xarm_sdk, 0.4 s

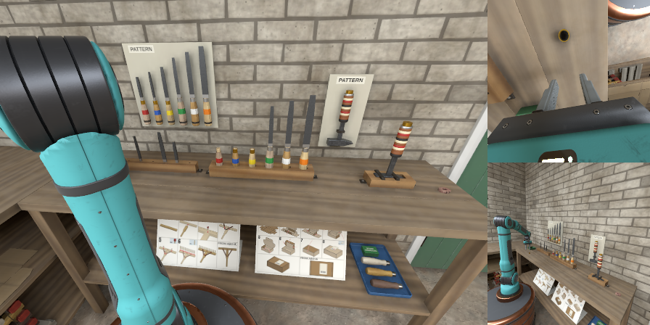R 516 170 59, 0 -1 -100, -92 40 -1, 42. Camera -296 -140 507, 83 -26 -49, -31 -95 -1
arm.set_servo_cartesian([516.3, 170.4, 58.9, -179.6, -0.2, -113.6])
arm.set_gripper_position(322)

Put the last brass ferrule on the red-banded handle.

arm.set_servo_cartesian([482.0, 110.2, 58.9, -179.7, -0.1, -113.6])
